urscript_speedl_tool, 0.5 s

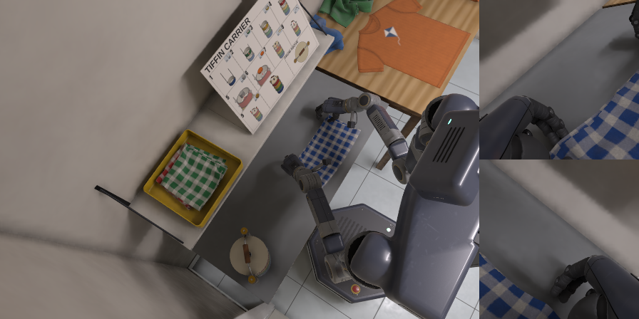R 188 1457 707, -20 98 -1, -90 -17 40, 27, tips 15 26 124, 24 68 125, 6 68 125, -10 40 66, -21 39 60. L 50 1454 492, 6 99 16, 58 9 -81, 20, tips 15 -29 124, 23 -65 125, 6 -65 125, -10 -41 66, -21 -39 60. Base. Camera 1484, -12 93 34, 99 13 0

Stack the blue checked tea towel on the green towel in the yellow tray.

speedl(in_tool([-0.001, 0.026, -0.010, 0.00, 0.00, 0.00]), a=5) # right
rq_move(173) # right
set_thumb([0.000, -0.004, 0.000]) # right
set_index([0.000, 0.004, 0.000]) # right
set_middle([0.000, 0.005, 0.000]) # right
set_ring([0.000, 0.000, 0.000]) # right
set_little([0.000, 0.000, 0.000]) # right
speedl(in_tool([-0.001, -0.034, 0.003, 0.00, 0.00, 0.00]), a=5) # left
rq_move(174) # left
set_thumb([0.000, 0.010, 0.000]) # left
set_index([0.000, -0.009, 0.000]) # left
set_middle([0.000, -0.009, 0.000]) # left
set_ring([0.000, 0.000, 0.000]) # left
set_little([0.000, 0.000, 0.000]) # left
set_base([0.000, 0.000, 0.000])
